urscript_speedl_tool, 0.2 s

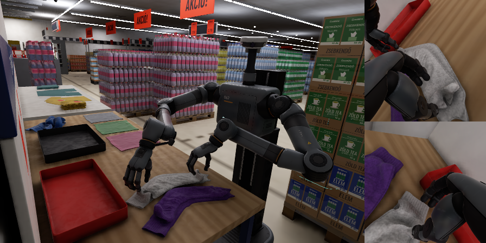R -137 474 717, -1 100 0, -43 0 -90, 47, tips 17 15 123, 26 78 125, 6 79 125, -15 79 121. L 96 477 855, 0 100 1, 97 0 22, 47, tips 16 -15 124, 26 -78 125, 6 -79 125, -15 -78 121. Base. Camera 537, 1 29 96, 100 -4 0

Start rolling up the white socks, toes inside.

speedl(in_tool([-0.005, -0.007, -0.022, 0.00, 0.00, 0.00]), a=5) # right
rq_move(121) # right
set_thumb([0.000, 0.000, 0.000]) # right
set_index([0.000, 0.000, 0.000]) # right
set_middle([0.000, 0.000, 0.000]) # right
set_ring([0.000, 0.000, 0.000]) # right
speedl(in_tool([-0.008, -0.009, -0.020, 0.00, 0.00, 0.00]), a=5) # left
rq_move(120) # left
set_thumb([0.000, 0.000, 0.000]) # left
set_index([0.000, 0.000, 0.000]) # left
set_middle([0.000, 0.000, 0.000]) # left
set_ring([0.000, 0.000, 0.000]) # left
set_base([0.000, 0.000, 0.00])
